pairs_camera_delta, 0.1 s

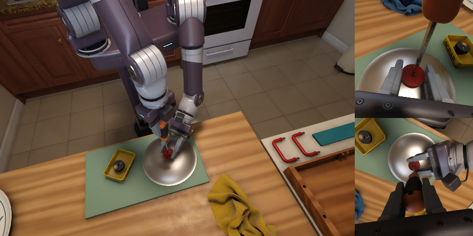R -47 26 556, 6 59 81, 65 -64 42, 32. L -34 124 684, -41 91 0, -86 -39 34, 40. Base. Camera 693, -5 -59 -81

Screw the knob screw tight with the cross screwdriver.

R: position x=+0 y=+1 z=+1 rotation rx=+0.1 ry=+0.6 rz=+1.1 grip=-32 | L: position x=+0 y=+1 z=+2 rotation rx=+0.1 ry=+0.2 rz=-0.2 grip=-10 | base forward=+0 left=+0 turn_left=+0.0
